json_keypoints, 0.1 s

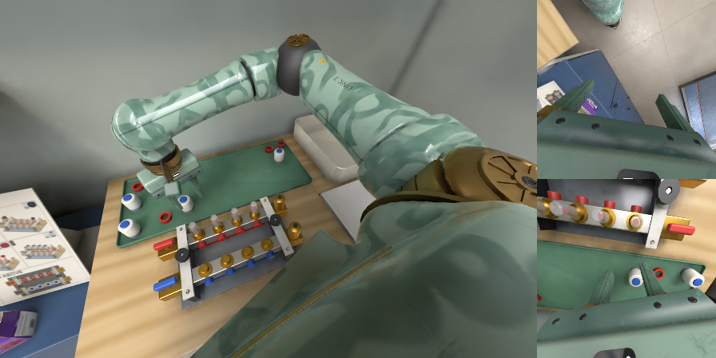R 439 -74 1024, -2 -2 -100, -3 100 -2, 46. L 204 463 1123, 0 1 -100, -50 87 0, 110. Base. Head -42 50. Camera 110 -51 1409, 48 -43 -77, -67 -74 0
{"right": {"points": [441.4, -71.8, 1144.3, 439.6, -107.3, 1025.0, 437.7, -41.5, 1023.6]}, "left": {"points": [203.7, 462.0, 1242.8, 171.8, 519.3, 1123.1, 236.9, 406.8, 1122.5]}, "base": [0.0, 0.0, 0.000], "head": [-0.732, 0.872]}

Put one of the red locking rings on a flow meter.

{"right": {"points": [476.7, -37.0, 1130.1, 476.6, -73.7, 1010.9, 474.0, -5.4, 1009.4]}, "left": {"points": [203.8, 462.1, 1242.7, 171.9, 519.3, 1123.0, 237.0, 406.7, 1122.5]}}
